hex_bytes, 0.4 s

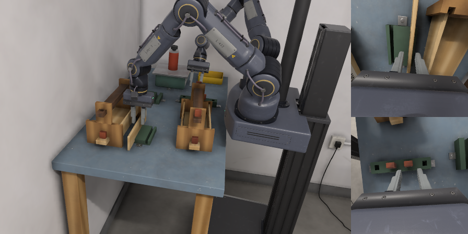R 141 557 1460, -11 88 -47, -98 -3 17, 36. L -109 575 1073, 0 100 0, -99 0 16, 26. Base. Camera 647, 3 46 89, 100 -7 0

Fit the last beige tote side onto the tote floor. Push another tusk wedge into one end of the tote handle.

8147E19C984383E807AC2800800800800800800C2C800800800
